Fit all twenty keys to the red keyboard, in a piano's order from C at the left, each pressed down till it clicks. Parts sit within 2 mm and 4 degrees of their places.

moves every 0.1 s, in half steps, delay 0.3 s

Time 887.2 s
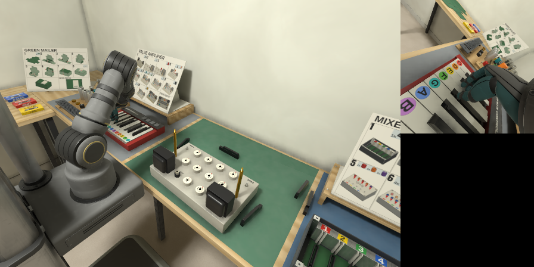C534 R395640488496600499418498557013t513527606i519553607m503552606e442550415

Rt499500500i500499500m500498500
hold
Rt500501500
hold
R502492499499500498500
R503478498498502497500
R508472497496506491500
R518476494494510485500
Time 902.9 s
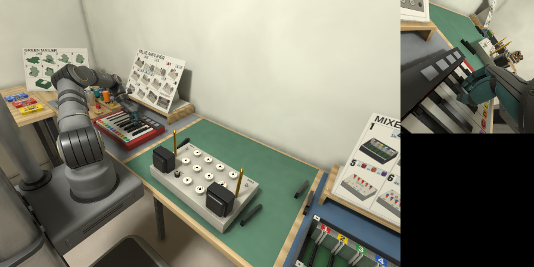C534 R423637480500600497580498440018t513524605i518554605m503555606e395564422

R487506502513506511500
R491516501
R497522500
R500524500
R502522499
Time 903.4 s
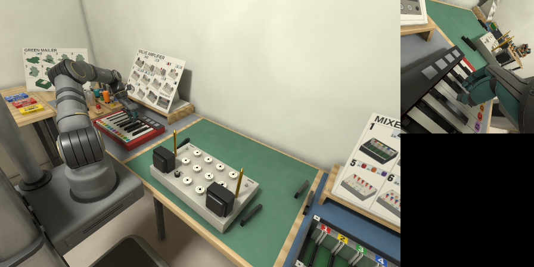C534 R421634481494600504578507438018t513524605i518554605m503555606e396559420

hold
Rm500501500
hold
Ri500503501
Rt500501500
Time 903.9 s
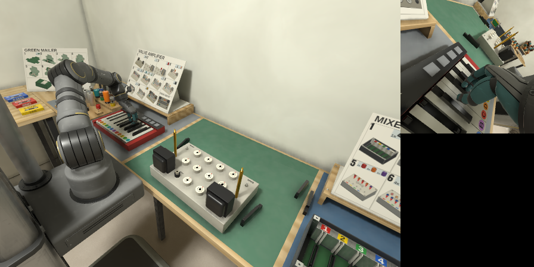C534 R420637481492600506577510437017t513524605i518553605m503553605e396560420

Ri499503501m500502501
Rt500500499i499504501m500503501
R500502500t500499500i499505501
R502492499500500500500i500505501
R503478498i500505501m500503501
R508460494i500505501
R525440487i500501500m501500500
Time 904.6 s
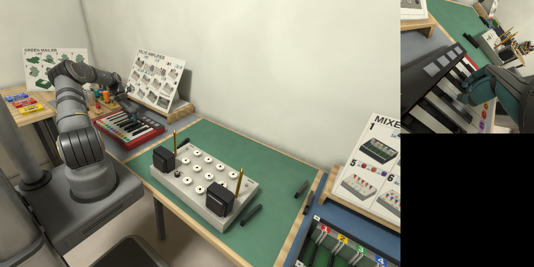C534 R420637481493600507577510437017t513524604i517553605m503554605e395560420

R546430475i500498500m500499500
R583442458499500498500
R618464438500498497500i500498500
R648484421499498496500
R667494410
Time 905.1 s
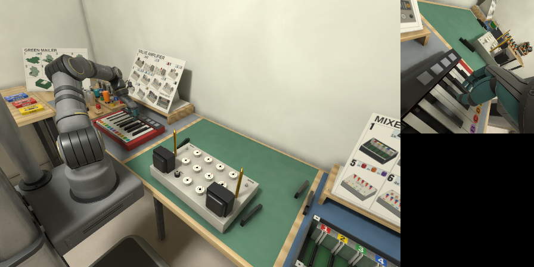C534 R424629479493600507577510437021t513523605i517557606m504556606e397555417

R676498406499498496500
R679500403499498496500
R679500403501498494500
R681500402501498494500
R681500402501498494500
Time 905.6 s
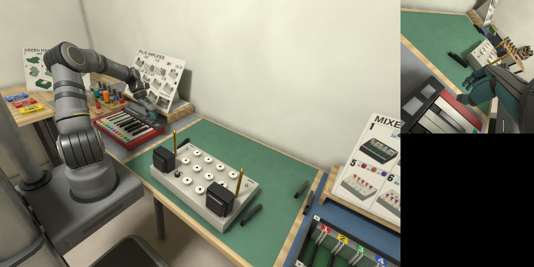C534 R453626464495600507578508438020t513523605i517556606m503556606e404544410

R681500402501498494500
R679500403501498494500
R681498402
R679500403501498494500
R681498402501498494500
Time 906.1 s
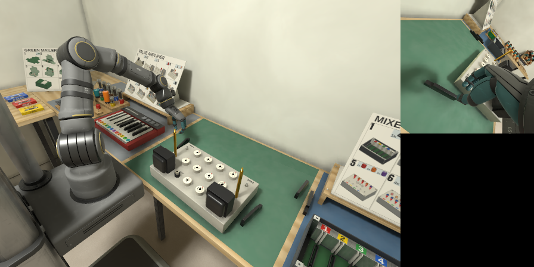C534 R487626446498600507579506439020t513523605i517555606m503556606e415540408

R679500403500498493500
R681500402
R682500404501498494500
R682500404501498494500
R682500404503498493500
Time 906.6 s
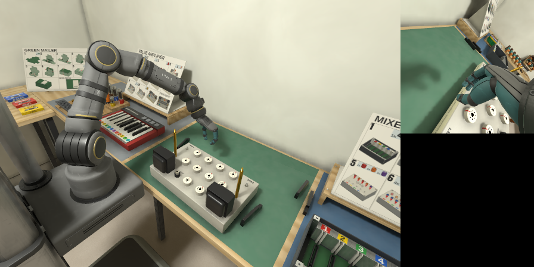C534 R521626428501600507580504440020t513523605i517555606m503556606e431542411

R680500405
R676500408503498493500
R665500414
R638502428
R605506444502498496500
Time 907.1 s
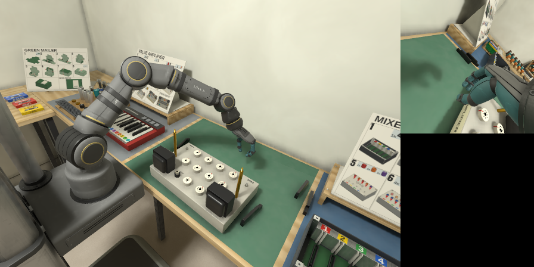C534 R555625410503600507580502440020t513523605i517555606m503556606e455551408

R564518466
R534526483
R515524494
R507516500
hold
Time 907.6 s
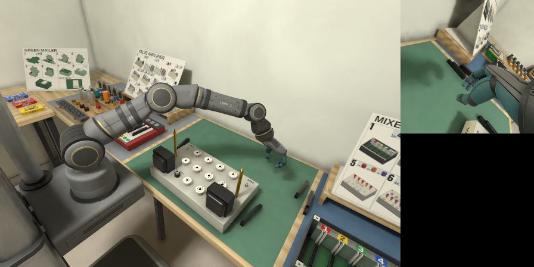C534 R577626398505600508581500441020t513523605i517555606m503556606e475566397

hold
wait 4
R498498501
R497498502
hold
R498500501
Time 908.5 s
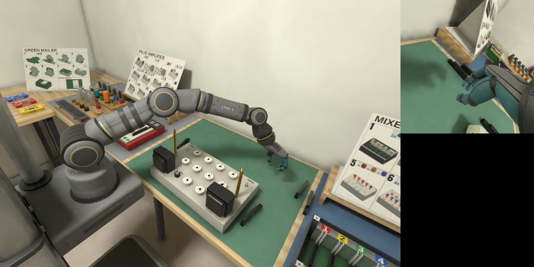C534 R579630397506599508581500441020t513523605i517555606m503556606e477569397

hold
hold
B500496500
B500485500
B500469500
B500454501
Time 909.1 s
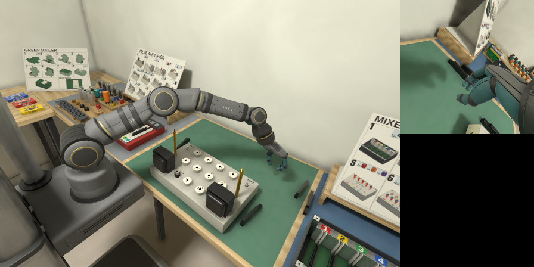C534 R579630397506599508581500441020t513523605i517555606m503556606e477569397

B501444501
B501440501
B501442501
B500450501
B500462500
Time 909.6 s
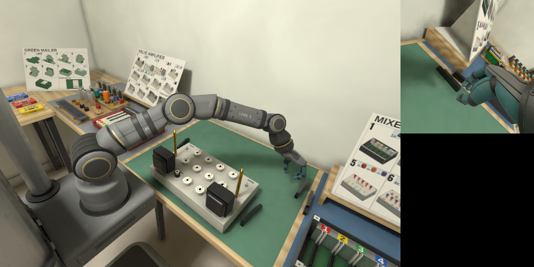C534 R594630385506599508581500441020t513523605i517555606m503556606e489569386

B500478500
hold
hold
hold
hold
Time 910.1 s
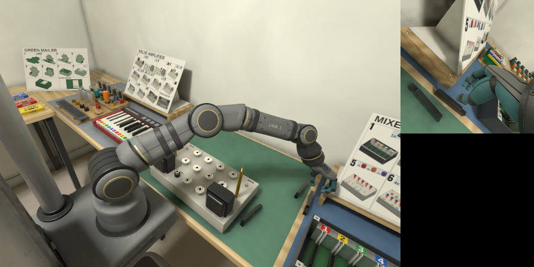C534 R610630373506599509581500442020t513523605i517555606m503556606e507569372

hold
hold
hold
R500518500
R502536499
R503552500
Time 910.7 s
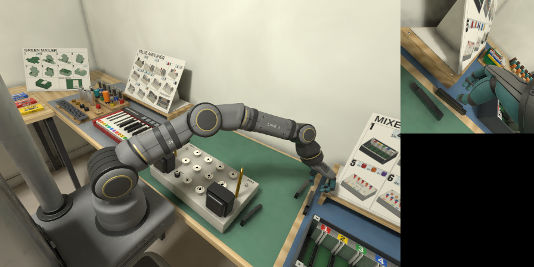C534 R609630373506599508581500442020t513523605i517555606m503556606e507569372

R503556500
R503556500
R502554499
R500548500
R500540500
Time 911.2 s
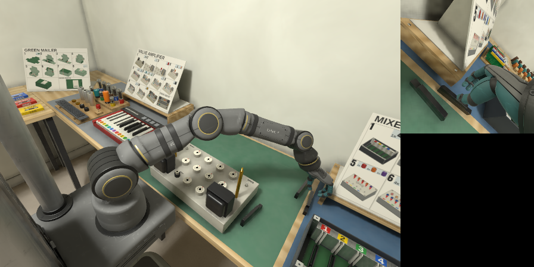C534 R609637373506599508581500442020t513523605i517555606m503556606e508572373

R500528500
R500518500
R500510500
hold
hold
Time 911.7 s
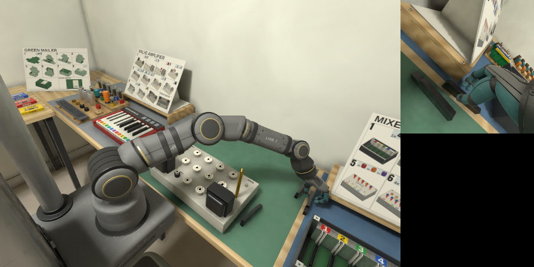C534 R609645373506599508581500442020t513523605i517555606m503556606e509576373

R500500500
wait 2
Rt501515498i501492499m500492500
Ri500490498
Rt501512498i500490497m500493499
Rt501511497i499489496m500494498
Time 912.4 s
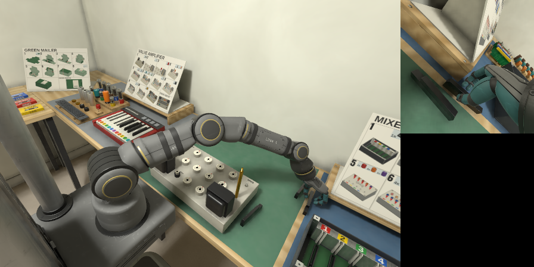C534 R609646373506599508581500442020t513523605i517555606m503556606e509577373

Rt502518494i499489496m500492497
Rt502522492
Rt502522491
Rt502523490m501493498
Rt501524490i500489496
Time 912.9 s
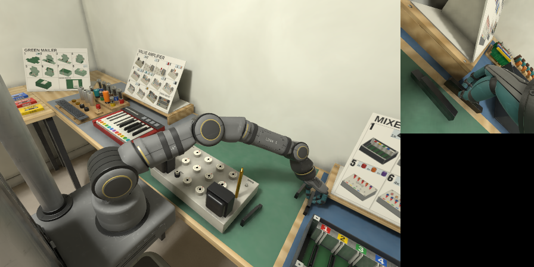C534 R609646373506599508581500442006t513531605i518549605m503549606e509577373

hold
hold
hold
R500488500
R498468501500498500500
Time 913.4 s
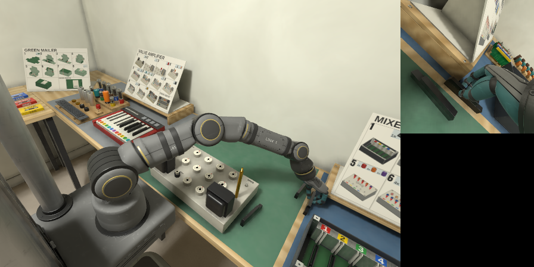C534 R609646373506599508581500442005t514533605i519550605m503550607e509577373

R489422505500494500500
R473378514500488500500
R440348533500474500500
R405348553500458500500
R368384573500442500500
R343428586500430500500
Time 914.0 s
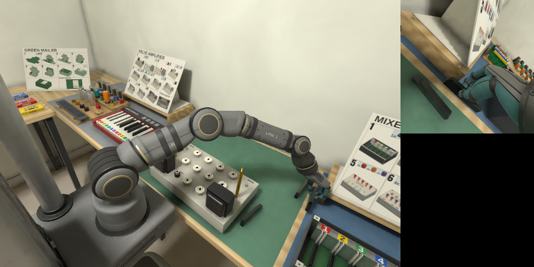C534 R608637374506599508583500444005t513533605i519550605m503551607e507571373

R327466595498424501500
R322488598498420501500
R320496599498420501500
R320500599500420500500
R320500599500420500500
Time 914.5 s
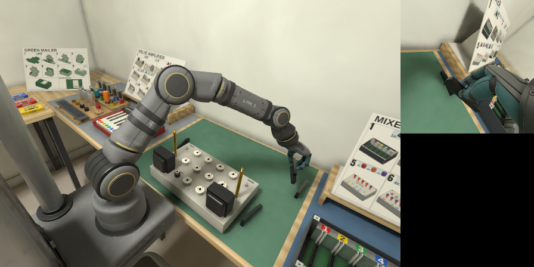C534 R585616387504599510597499475005t513533605i519550605m503551607e486543371

R319502601500418500500
R321500601500418500500
R321500601501418502500
R323500600501420502500
R321500601501420502500
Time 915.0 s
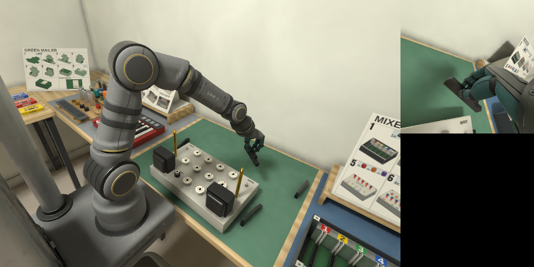C534 R551616405499599510596498527005t513533605i519550605m503551607e468530359

R321500601500420500500
R321500601500420500500
R321498601501420502500
R321500601501420502500
R320498602502420503500
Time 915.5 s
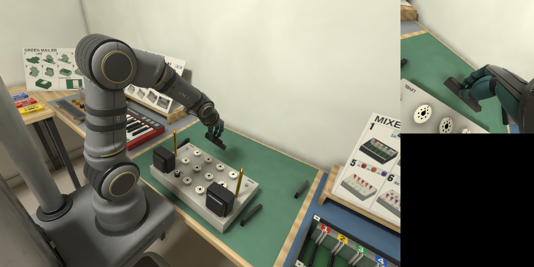C534 R517616424494600508569498572005t513533605i519550605m503551607e459528352

R320498602501420502500
R320500602501418502500
R320498602501418502500
R321500604502420503500
R320500602502420503500
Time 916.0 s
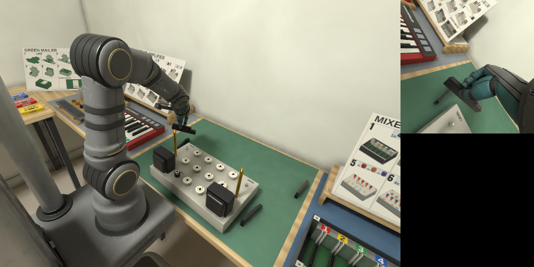C534 R484616443491600504524498597005t513533605i519550605m503551607e457528355

R320500602501420504500
R321500601502420503500
R321500601502420503500
R323500600502422503500
R336504593501428502500
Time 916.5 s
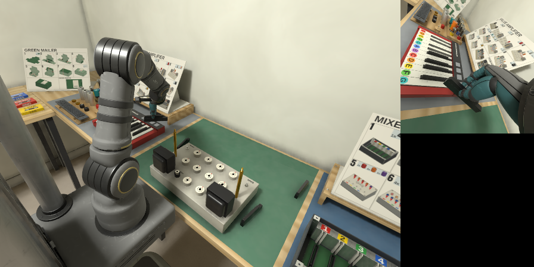C534 R450616462490600499472498596005t513533605i519550605m503551607e461532370

R353516583501436502500
R389548562501450502500
R426580541501466502500
R461588521
R483576510501492502500
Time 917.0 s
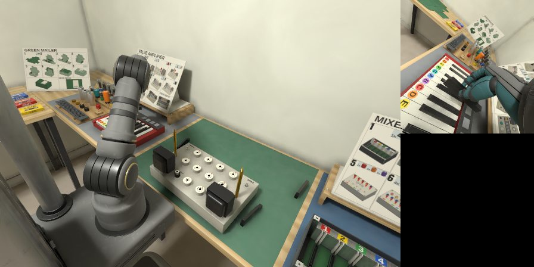C534 R420616479491599495432498573005t513533605i519550605m503551607e457548393

R495548503
hold
hold
R502502499
hold
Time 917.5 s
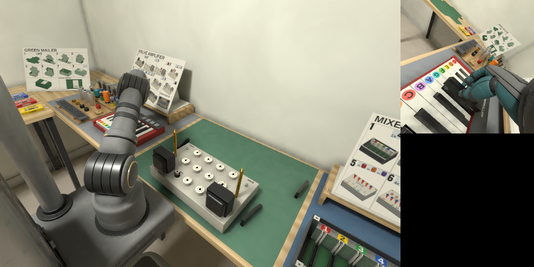C534 R407629485491599493419497559005t513533605i519550605m503551607e454562403

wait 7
R503496498
hold
hold
R502498499
hold
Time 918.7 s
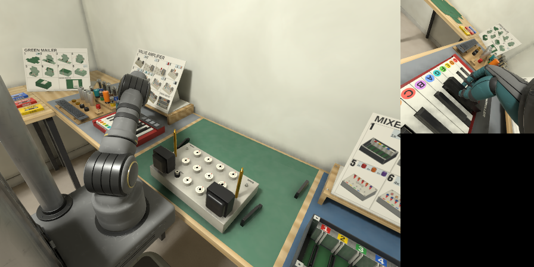C534 R407631486491599493419497559005t513533605i519550605m503551607e454563403

hold
R501506502504506499500
R501514504510510500500
R501520504512512499500
R502524503510510500500
R503526500
R503526500
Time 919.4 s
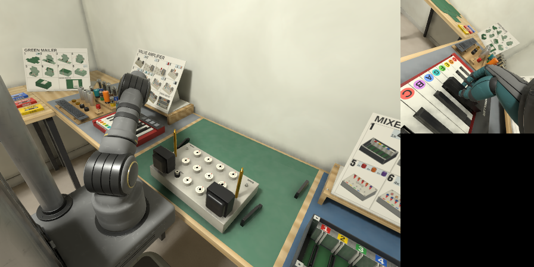C534 R407632486491600496421495561005t513533605i519550605m503551607e454562403

R502524499
R502520499
R502516499
hold
hold
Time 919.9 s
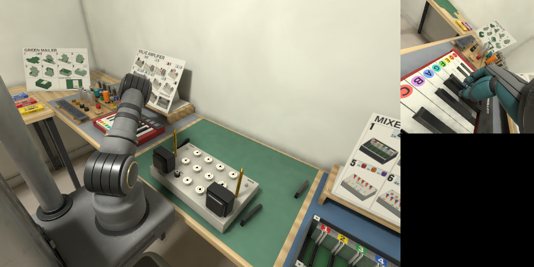C534 R407637487491600500423493564005t513533605i519550605m503551607e455562403

hold
R502500499
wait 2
Rt499503499i499494498m500496498
Rt501500500i500499500m500499500
Rt500499500i500501500m500501500
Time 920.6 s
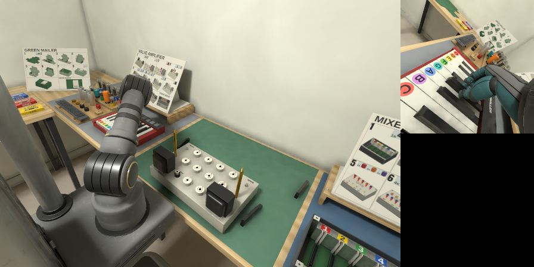C534 R407639487491600500423493564005t513533605i519550605m503551607e455564404

Ri500502500m500502500
Rt500500499i500503500m500503500
Rt500498500i500503500m500503500
Rt500492499i500506500m500505499
Rt500494500i499504500m500502499
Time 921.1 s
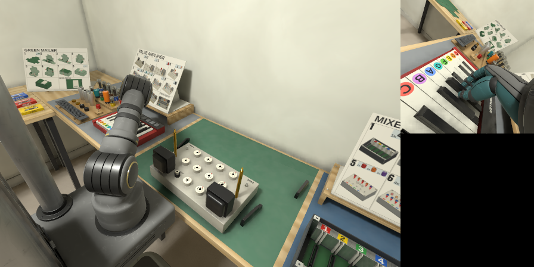C534 R407639487491600500423493564009t513530605i519552606m503552607e455564404

Ri499501500m500500499
Rt499497500i499498500m500499499
Rt499496500i500497500m500499499
hold
R503490498500500497500
R504476499498500494500t499495501
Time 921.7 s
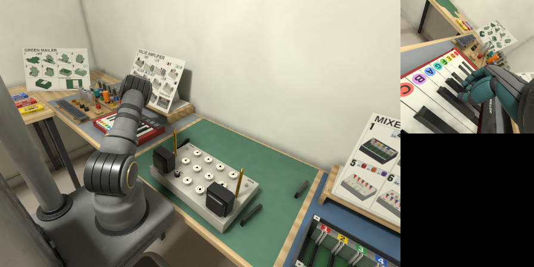C534 R407639487491600500423493564017t513527604i518556606m503555606e455564404

R510470500495500486500
R518474502491500477500t499495501
R521484502489500474500t500499500
R521498502490500475500t500502500
R517510500493500483500
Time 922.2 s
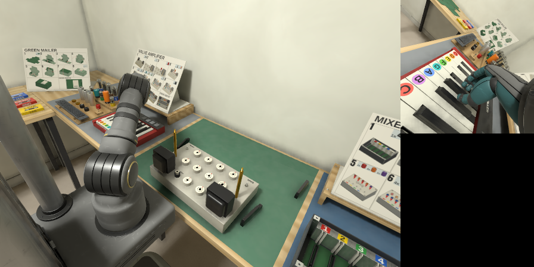C534 R408637487494600499423496564018t512524604i518554606m503555606e454562403

R512520499
R506520498499500496500
hold
hold
hold
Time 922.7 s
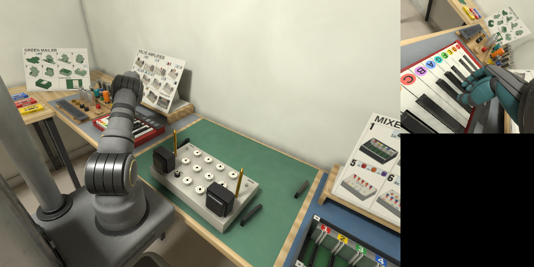C534 R412637487507600493423510563017t512524605i518554605m503554605e449563403

R503512498i499502500
hold
hold
R503502498t500499500i500503501m501502501
R502492499500500500500
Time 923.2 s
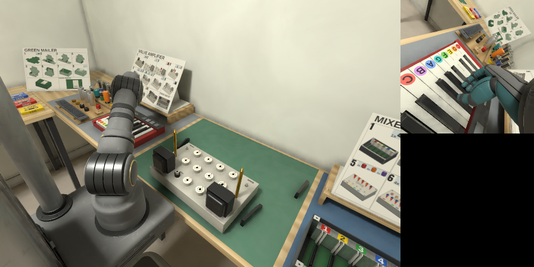C534 R411637487508600494423510563017t512524605i518553605m503554605e449564404

R502478499i500504501
R504460499m500502500
R523428498i500501500m499500500
R550408498501500502500i500499500
R598416499502502503500i500498500m500499500
R643440496505502507500e565462473
